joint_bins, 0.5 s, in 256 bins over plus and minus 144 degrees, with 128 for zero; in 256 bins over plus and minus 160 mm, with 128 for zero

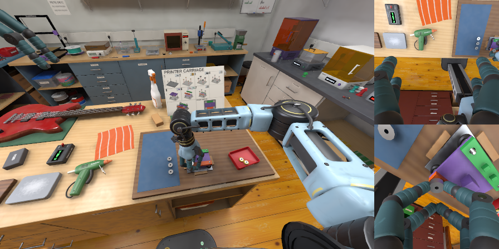R joints 86 26 -98 103 -86 95 -53, 375 -86 952, -22 -19 -96, 65 -76 0, 15, tips 18 -15 130, 19 16 130, -19 5 127, -19 -7 128. L joints 153 29 -139 58 -42 111 -76, 476 304 1351, 0 0 -100, 0 -100 0, 112, tips 19 66 131, 19 -66 131, -19 -66 131, -19 66 131. Torso joints 743. Base. Head -10 45. Camera 134 -13 1445, 69 -12 -71, -17 -98 0

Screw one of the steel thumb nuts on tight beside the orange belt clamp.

125 137 131 133 129 116 177 1 128 128 128 128 128 128 128 128 128 128 128 128 128 128 128 128 128 128 128 255 128 128 128 128 128 128 128 128 128 128 128 128 128 128 128 128 128 128
